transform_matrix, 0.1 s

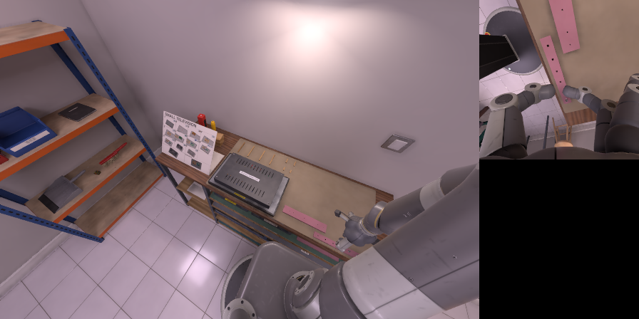R 368 -140 961, 1 -1 -100, 93 -36 2, 12, tips 0 -19 158, 30 124 157, 0 17 160, -30 124 157. Base. Head 28 52. Camera 7 192 1743, 54 29 -79, 47 -88 0
matrix: 0.362 0.932 0.014 0.368 0.932 -0.362 -0.010 -0.140 -0.004 0.016 -1.000 0.961; gripper: 0.012; thumb: 0.000 -0.019 0.158; index: 0.030 0.124 0.157; middle: 0.000 0.017 0.160; ring: -0.030 0.124 0.157
base: 0.000 0.000 0.000
head: 0.488 0.907

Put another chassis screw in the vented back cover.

matrix: 0.363 0.932 0.015 0.363 0.932 -0.363 -0.014 -0.182 -0.008 0.019 -1.000 0.937; gripper: 0.013; index: 0.030 0.125 0.157
head: 0.485 0.907
